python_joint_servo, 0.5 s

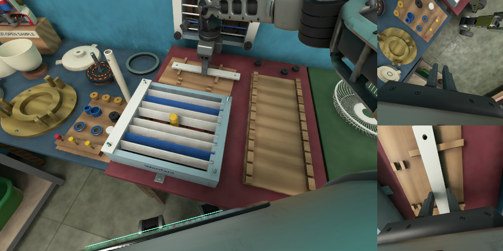R joints 88 19 -111 47 -77 73 -35, 594 -195 32, 0 0 -100, 88 -48 0, 30. L joints 112 77 -84 115 -73 112 -49, 340 349 277, 0 0 -100, -100 0 0, 13. Torso joints 363. Base. Head -13 57. Camera 108 -16 442, 52 -12 -84, -23 -97 0
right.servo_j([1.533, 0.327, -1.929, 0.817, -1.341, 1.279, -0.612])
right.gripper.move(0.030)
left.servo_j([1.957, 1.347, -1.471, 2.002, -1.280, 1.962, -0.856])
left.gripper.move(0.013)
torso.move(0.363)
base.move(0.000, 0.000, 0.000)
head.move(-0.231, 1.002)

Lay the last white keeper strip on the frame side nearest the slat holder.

right.servo_j([1.711, 0.422, -1.960, 1.046, -1.293, 1.353, -0.410])
right.gripper.move(0.000)
left.servo_j([1.960, 1.346, -1.469, 2.001, -1.278, 1.965, -0.854])
torso.move(0.362)
